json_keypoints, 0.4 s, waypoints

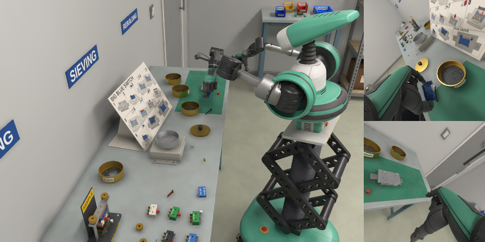R 503 -316 128, 9 -11 -99, 95 -29 12, 72, tips 15 -12 123, 15 106 124, 6 44 75, -10 40 67, -21 39 60. L 523 35 108, -1 1 -100, 24 -97 -1, 33, tips 15 -11 124, 16 -74 126, 6 -45 63, -10 -43 56, -22 -42 51. Base. Camera -274 1422 953, 48 -69 -54, -83 -56 -2
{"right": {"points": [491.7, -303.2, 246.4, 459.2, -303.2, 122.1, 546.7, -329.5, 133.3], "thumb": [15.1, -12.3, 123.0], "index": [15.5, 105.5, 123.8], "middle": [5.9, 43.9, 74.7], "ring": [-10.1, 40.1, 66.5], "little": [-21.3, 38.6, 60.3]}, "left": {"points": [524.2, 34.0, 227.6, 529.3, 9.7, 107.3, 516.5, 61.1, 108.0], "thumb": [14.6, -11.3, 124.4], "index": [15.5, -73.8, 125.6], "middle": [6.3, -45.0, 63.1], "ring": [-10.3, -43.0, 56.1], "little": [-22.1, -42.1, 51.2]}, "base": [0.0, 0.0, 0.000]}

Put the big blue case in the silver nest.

{"right": {"points": [491.8, -303.4, 246.5, 459.5, -303.5, 122.2, 546.6, -329.7, 133.4], "thumb": [14.9, -12.0, 123.1], "index": [15.7, 105.6, 124.2], "middle": [5.8, 43.2, 75.3], "ring": [-10.2, 40.2, 66.3], "little": [-21.0, 38.4, 60.5]}, "left": {"points": [524.3, 34.1, 227.7, 527.5, 17.2, 107.4, 518.4, 54.0, 108.0], "thumb": [14.9, -20.4, 123.6], "index": [16.4, -64.8, 124.2], "ring": [-10.6, -42.5, 55.6], "little": [-21.8, -42.1, 51.2]}, "base": [44.5, -117.1, 0.056]}
